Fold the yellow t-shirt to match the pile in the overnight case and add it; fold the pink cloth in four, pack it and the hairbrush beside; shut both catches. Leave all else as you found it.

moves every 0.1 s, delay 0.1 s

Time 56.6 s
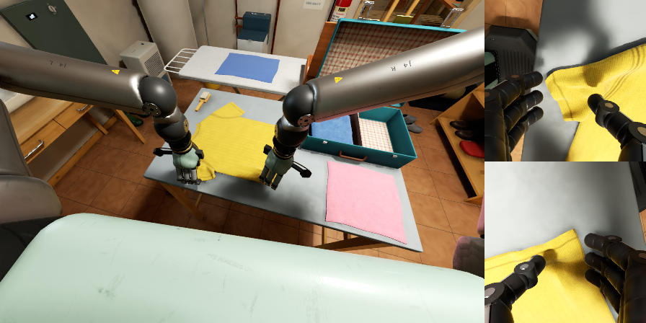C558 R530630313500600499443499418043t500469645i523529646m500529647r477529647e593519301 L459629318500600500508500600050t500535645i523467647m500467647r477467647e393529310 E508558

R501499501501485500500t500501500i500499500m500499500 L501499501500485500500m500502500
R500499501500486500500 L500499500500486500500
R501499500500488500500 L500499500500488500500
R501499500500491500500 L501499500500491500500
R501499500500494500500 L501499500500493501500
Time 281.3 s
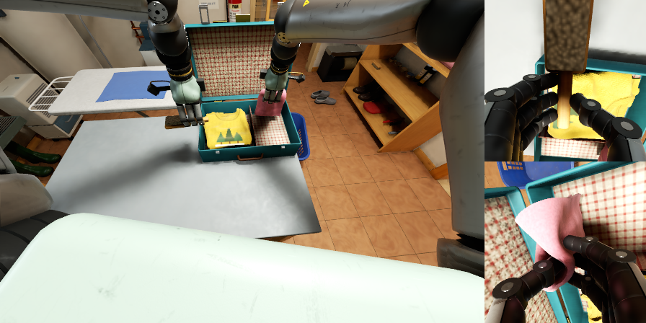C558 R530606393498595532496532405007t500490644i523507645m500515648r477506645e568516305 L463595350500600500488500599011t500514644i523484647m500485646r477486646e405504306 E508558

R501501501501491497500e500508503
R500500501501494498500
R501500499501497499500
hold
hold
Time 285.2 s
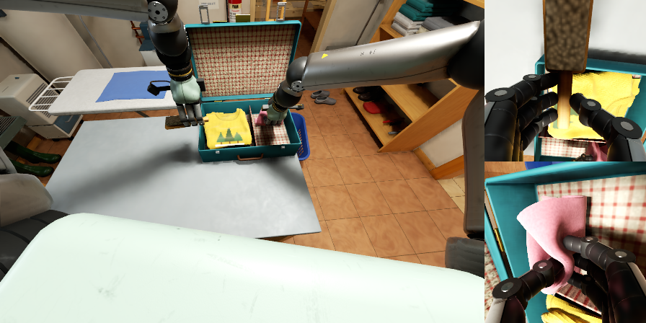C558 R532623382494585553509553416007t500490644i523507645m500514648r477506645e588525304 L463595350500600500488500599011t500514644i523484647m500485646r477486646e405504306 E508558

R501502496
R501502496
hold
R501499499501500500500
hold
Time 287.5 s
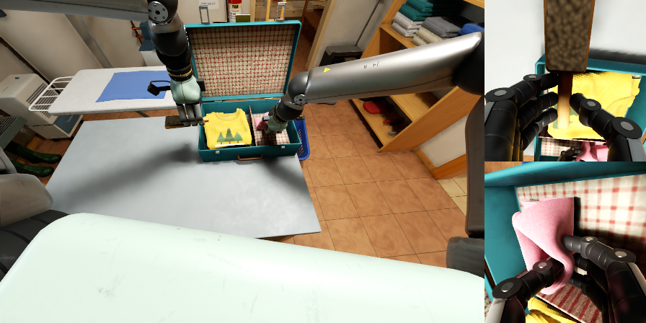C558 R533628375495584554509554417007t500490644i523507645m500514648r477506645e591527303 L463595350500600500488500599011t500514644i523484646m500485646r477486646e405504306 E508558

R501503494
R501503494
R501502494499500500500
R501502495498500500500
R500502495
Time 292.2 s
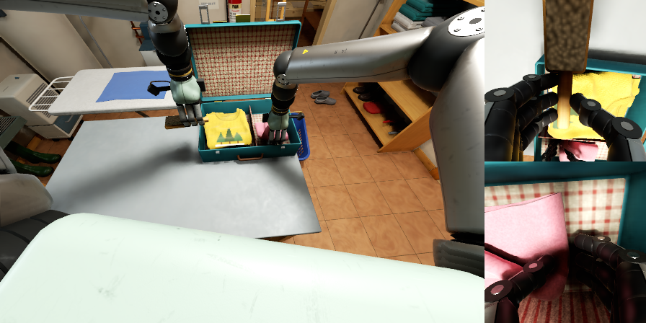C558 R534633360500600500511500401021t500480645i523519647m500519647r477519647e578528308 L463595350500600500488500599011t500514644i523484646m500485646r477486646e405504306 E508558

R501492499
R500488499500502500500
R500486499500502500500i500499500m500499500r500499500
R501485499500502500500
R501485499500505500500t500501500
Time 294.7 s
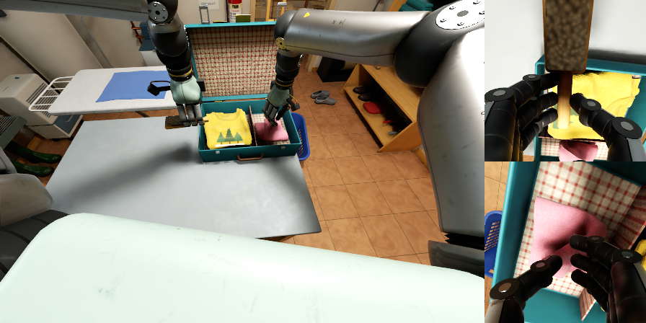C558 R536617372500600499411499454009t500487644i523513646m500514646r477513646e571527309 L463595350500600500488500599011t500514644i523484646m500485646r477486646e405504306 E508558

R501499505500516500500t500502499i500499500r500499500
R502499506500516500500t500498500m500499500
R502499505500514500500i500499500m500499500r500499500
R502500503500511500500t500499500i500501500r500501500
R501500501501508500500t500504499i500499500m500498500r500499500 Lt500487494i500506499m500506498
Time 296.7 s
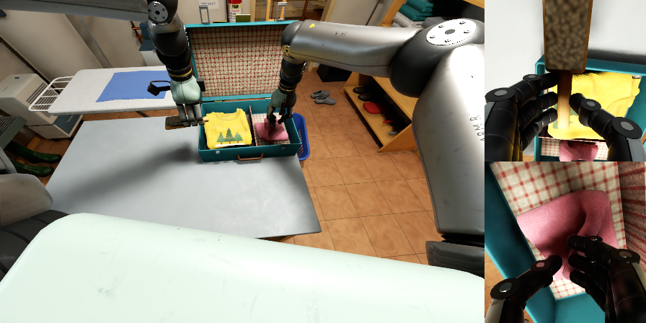C558 R539623375496600501401496517006t500487645i523511646m500511646r477511646e574532309 L463595350500600500488500599011t500513644i523483647m500485646r477486646e405504306 E508558

R504506496500508501500
R502504496500506501500
R502502497500504500500
hold
hold
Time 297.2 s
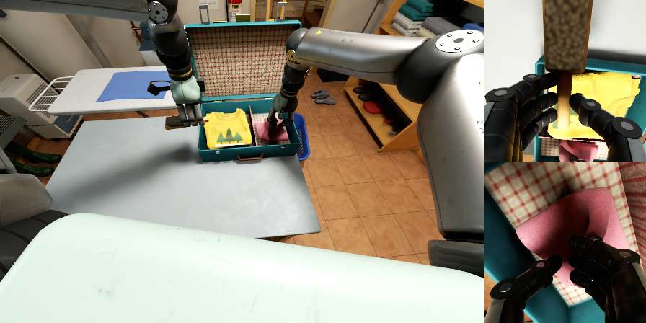C558 R540626374494600502404494528006t500487645i523511646m500511646r477511646e579534309 L463595350500600500488500599011t500513644i523483647m500485646r477486646e405504306 E508558

R500500499 Lt500488495i500507497m500507498
R500501499
R501503498
R501504498
R501504498
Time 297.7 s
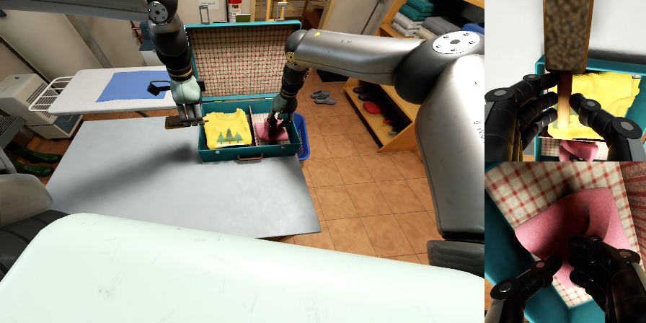C558 R540627374495600502404494528006t500487645i523511646m500511646r477511646e578535309 L463595350500600500488500599011t500513644i523484647m500485646r477486646e405504306 E508558

R501503499
R501503499500500501500
R500504498
R500504498
R500503499
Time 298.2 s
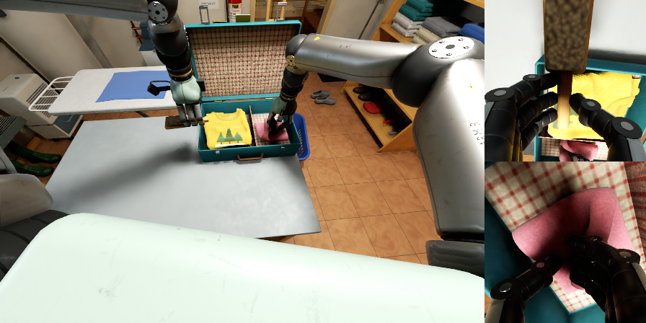C558 R540630374494600501404494528006t500487645i523511646m500511646r477511646e579537309 L463595350500600500488500599011t500513644i523484647m500485646r477486646e405504306 E508558

R501503499
R501503498
R501503498
R500504498
R501504499
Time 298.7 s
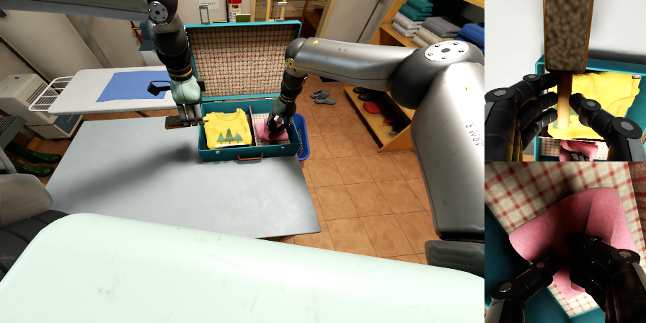C558 R540632374494600502404494528006t500487645i523511646m500511646r477511646e579538310 L463595350500600500488500599011t500513644i523484647m500485646r477486646e405504306 E508558

R501504499
R501504498
R501504498501499500500
R500499499500500500500r500500501
hold
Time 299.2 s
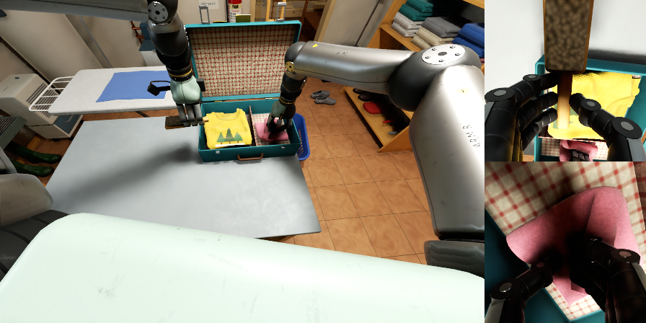C558 R540634374494600502404493528005t500488645i523511646m500511646r477511646e579539310 L463595350500600500488500599011t500513644i523484647m500485646r477486646e405504306 E508558

R500499499500500500500t500500501
hold
hold
hold
R500500498501500503500t500498500i500501501m500502501r500503501
R499500499502500505500
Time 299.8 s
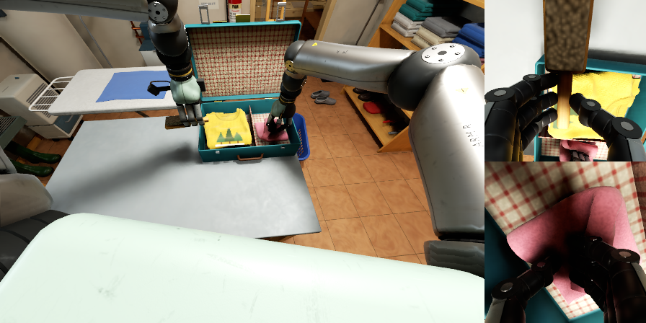C558 R540633374494600502404493528005t500487645i523511646m500511646r477510647e579539310 L463595350500600500488500599011t500513644i523484647m500485646r477486646e405504306 E508558

R499500499501500504500t500495499i500504500m500506500r500506500
R498500499t500498500i500501500m500503500r500504500
Rt500494500i500505500m500506500r500507500
R497500499i500502500
R497500499t500492500i500506500m500508501r500509501
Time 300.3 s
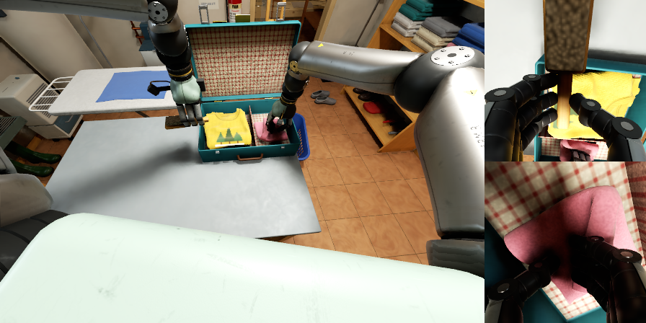C558 R539633374489599503405489528011t500485645i523513646m500514646r477513646e582540309 L463595350500600500488500599011t500513644i523484647m500485646r477486646e405504306 E508558

R498501499t500494500i500504500m500505500r500507501
R498500499t500491500i500507500m500508500r500509501
R498500500i500504500
R498500500t500490500i500507500m500509500r500511500
R498500499i500504500m500507500
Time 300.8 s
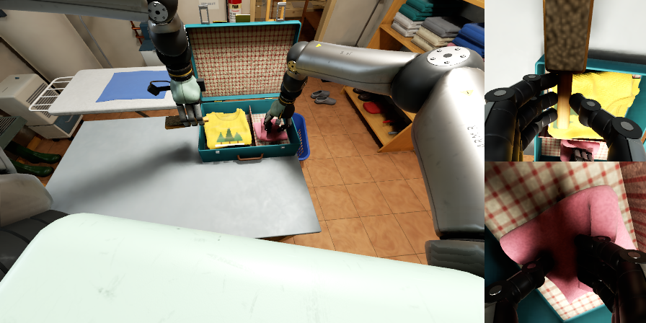C558 R538633375489599503405488528027t500477644i523520646m500522646r477522647e580540309 L463595350500600500488500599011t500513644i523484647m500485646r477486646e405504306 E508558

R498500499t500490500i500505500m500508500r500510500
R499500499t500490500i500505500m500508500r500509500
R499500499t500491501
R499499499t500491501i500505500m500506500r500507500
R499499499t500495501i500500501m500503500r500504500
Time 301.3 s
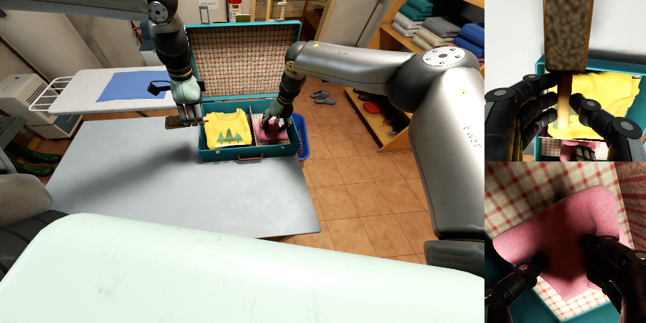C558 R536633375489599503405488528046t500468644i523526646m500532646r477533646e579540310 L463595350500600500488500599011t500513644i523484647m500485646r477486646e405504306 E508558

R498500499t500499500i500498500m500501500r500501500
R498500499i500504500m500499500 Lm500508497r500507498
Rt500499501i500507500r500498501
R498499500
Rt500497501i500505500m500501500r500500501
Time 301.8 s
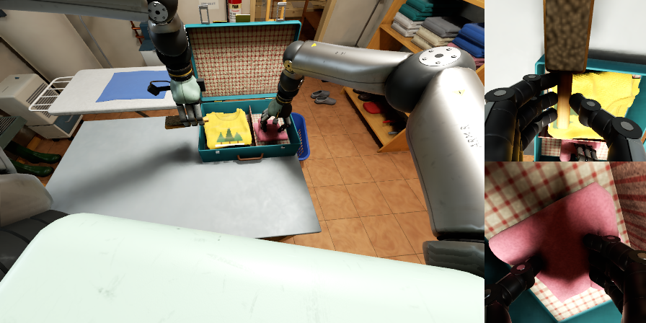C558 R535633375489599503405489528050t500465644i523530646m500534646r477535646e578540310 L463595350500600500488500599011t500513644i523484647m500485646r477485646e405504306 E508558

R498500499t500496500i500504500m500502500r500502500
R498500499t500497500i500502500r500502500
R498500499t500495500i500504500m500504500r500505500
R498500499t500497500i500502500m500502500r500504500
R498500499t500494500i500505500m500505500r500507500
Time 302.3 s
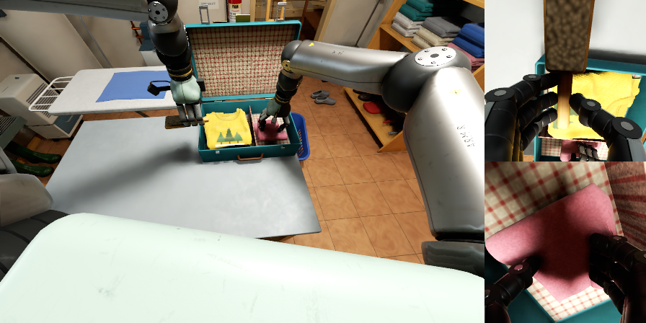C558 R534633376489599503405489528055t500462645i523535646m500535646r477535647e577540310 L463595350500600500488500599011t500513644i523484647m500485646r477485646e405504306 E508558

R498500499500500499500t500494500r500507500
Rt500494500m500505501
R500499499m500504501
hold
hold
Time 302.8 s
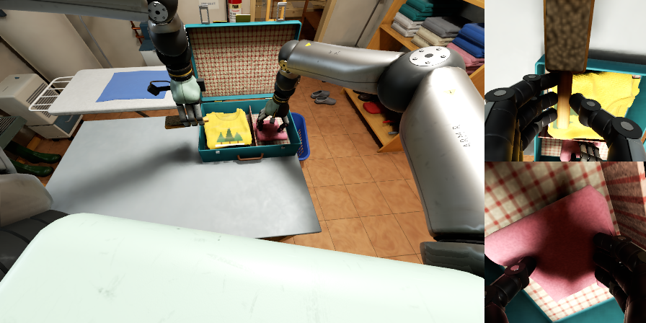C558 R533633376490599503404490528065t500457645i523539646m500540647r477542647e575540311 L463595350500600500488500599011t500513644i523484647m500485646r477485646e405504306 E508558

hold
R500500498500499501500t500496500i500503500m500503500r500502500
R499500498501498502500t500494500m500505499r500503500
R499500498501497502500t500493500i500504500m500506499r500504500
R499500498500497500500r500502500
R498500498500497500500t500494500i500504500m500503500
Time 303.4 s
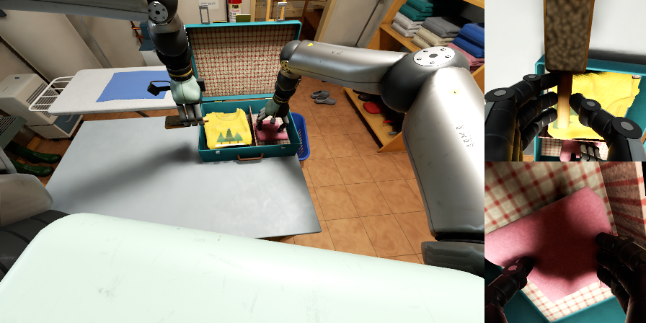C558 R533633376488599504404487525072t500454645i523542646m500544646r477545647e577540310 L463595350500600500488500599011t500513644i523484647m500485646r477485646e405504306 E508558

R498500498500497500500t500494500i500504500m500501500r500501500
R499500498500497500500t500494500i500504500m500501500r500502500
R499500498500497499500i500503500
Rr500503500
hold
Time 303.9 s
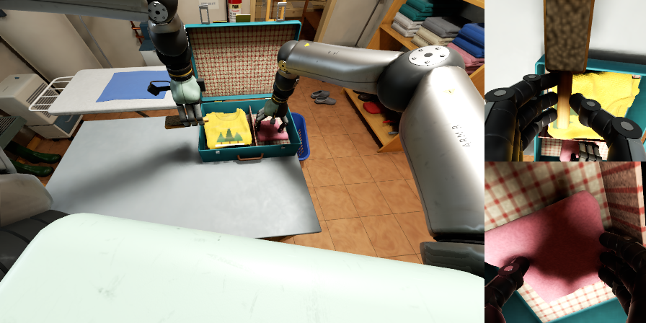C558 R531633376489599503403489520080t500449645i523546646m500547646r477546647e574540311 L463595350500600500488500599011t500513644i523484647m500485646r477485646e405504306 E508558

hold
Rt500498500r500502500
R500499498
R500497498t500499500
R500495499
R501492499t500500499
R501491498t500501500r500499500
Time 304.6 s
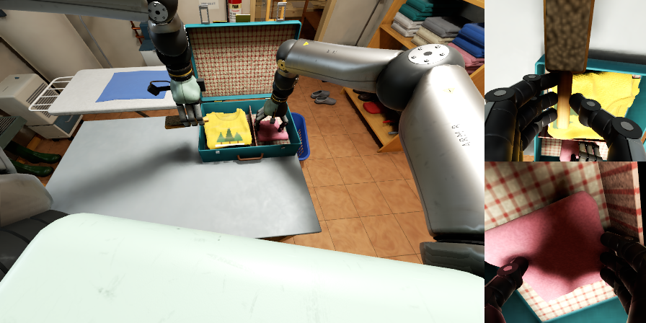C558 R531632375490599503402489519081t500448645i523547646m500547646r477548647e574539311 L463595350500600500488500599011t500513644i523484647m500485646r477485646e405504306 E508558

R501490498
R501491499500498500500t500504500i500498500m500498500r500497500
R501492499500495499500t500504500r500499500
R501493499499493498500t500508500i500496500m500496500r500497500
R500493500499492498500t500502500
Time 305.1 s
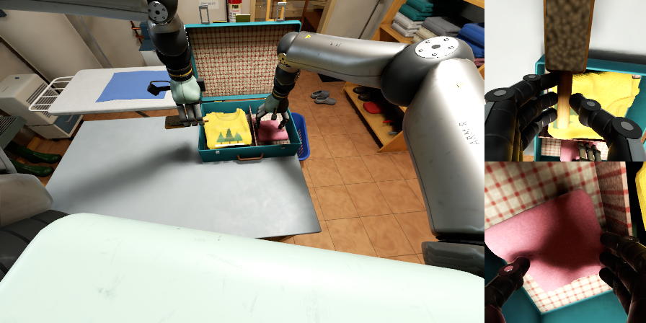C558 R531628375490599502402490516077t500451645i523546646m500546646r477547647e574537310 L463595350500600500488500599011t500513644i523484647m500485646r477485646e405504306 E508558

R500494500500492498500t500503500i500495500m500494500r500495500
R502494499500492497500t500502500i500496500r500495500
R502494499500493497500t500504500i500495500m500495500r500495500
R502495500500493498500t500505500i500496500m500496500r500495500
R502497500500493498500t500505500i500495500m500495500r500495500
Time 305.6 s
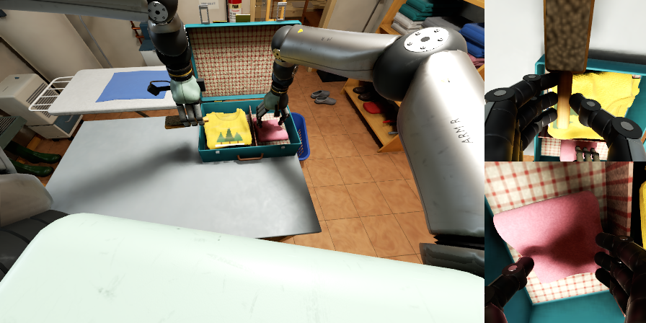C558 R532625376494600500400494502067t500455645i523540646m500540646r477542647e568534311 L463595350500600500488500599011t500513644i523484647m500485646r477485646e405504306 E508558

R502498500500493498500t500505500i500496500r500495500
R503498500500495498500t500505500i500496500m500496500r500495500
R502498499500497499500t500505500
R501499498500498500500t500503500r500499500
R502500498500499500500t500501500r500499500
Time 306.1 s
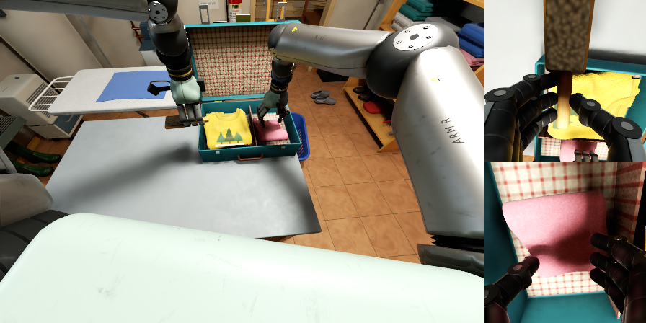C558 R532624377498600499400498491055t500462645i523535646m500535646r477535647e565533311 L463595350500600500488500599011t500513644i523484647m500485646r477485646e405504306 E508558

Rt500502500i500499500r500499500
Rt500506500i500497500m500497500r500497500
Rt500501500i500499500m500500501r500499500
Ri500501500
Ri500501500m500501500
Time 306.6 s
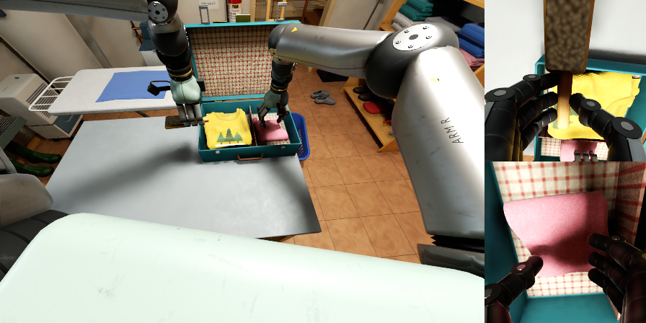C558 R533624377498600499401498490051t500465645i523533647m500534647r477533647e565533311 L463595350500600500488500599011t500513644i523484647m500485646r477485646e405504306 E508558

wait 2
R501501498
R501502497
R500504496
R500505495t500501500
R500506494
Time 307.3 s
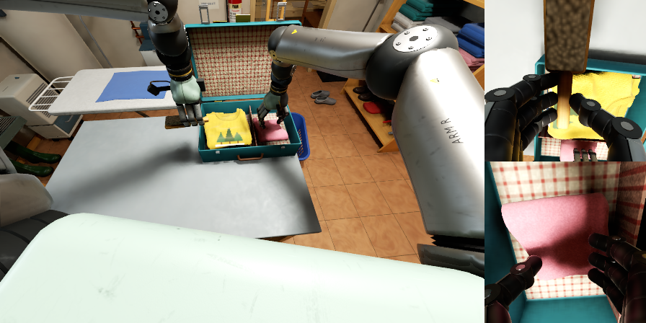C558 R532626376498600499401498490051t500464645i523534647m500534646r477533647e565534311 L463595350500600500488500599011t500513644i523484647m500485646r477485646e405504306 E508558

R499507494
R499507495
R500506496501500499500
R500504496i500499500m500499500
R500503496500500500500
